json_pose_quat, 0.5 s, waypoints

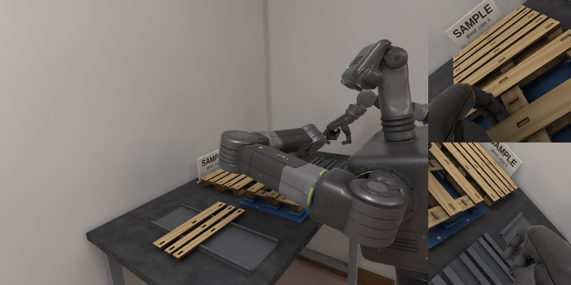R 346 -451 126, 0 0 -100, 96 29 0, 27, tips 16 18 107, 16 76 108, 6 44 74, -10 40 66, -22 39 59. L 415 -134 56, 0 -7 -100, -100 -1 0, 32, tips 16 -22 125, 24 -68 126, 6 -69 125, -10 -43 56, -22 -42 51. Base. Camera -46 737 502, 65 -71 -27, -75 -66 -8
{"right": {"position": [0.346, -0.451, 0.126], "rotation": [0.001, -0.594, -0.805, -0.002], "gripper": 0.027, "thumb": [0.016, 0.018, 0.107], "index": [0.016, 0.076, 0.108], "middle": [0.006, 0.044, 0.074], "ring": [-0.010, 0.040, 0.066], "little": [-0.022, 0.039, 0.059]}, "left": {"position": [0.415, -0.134, 0.056], "rotation": [0.022, 0.710, -0.704, 0.025], "gripper": 0.032, "thumb": [0.016, -0.022, 0.125], "index": [0.024, -0.068, 0.126], "middle": [0.006, -0.069, 0.125], "ring": [-0.010, -0.043, 0.056], "little": [-0.022, -0.042, 0.051]}, "base": [0.000, 0.000, 0.000]}

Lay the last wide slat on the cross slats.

{"left": {"position": [0.415, -0.134, 0.065], "gripper": 0.042, "thumb": [0.015, -0.017, 0.125], "index": [0.024, -0.074, 0.126], "middle": [0.006, -0.074, 0.125], "ring": [-0.010, -0.043, 0.055]}}
